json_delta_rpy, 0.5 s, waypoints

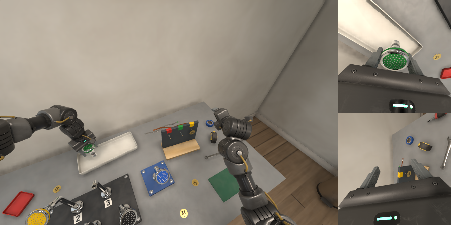R 622 -222 325, 80 0 -60, -52 -49 -70, 87. L 528 482 123, 0 0 -100, -84 54 0, 64. Base. Head 3 45. Camera 132 4 837, 71 3 -70, 5 -100 0

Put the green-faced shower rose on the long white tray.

{"right": {"position": {"x": -0.5, "y": 0.3, "z": 0.6}}, "left": {"position": {"x": -4.5, "y": -10.2, "z": -40.0}, "rotation": {"roll": 9.7, "pitch": -6.0, "yaw": -0.5}, "grip": 0.49}, "base": {"forward": 0.1, "left": 0.0, "turn_left": 0.0}}
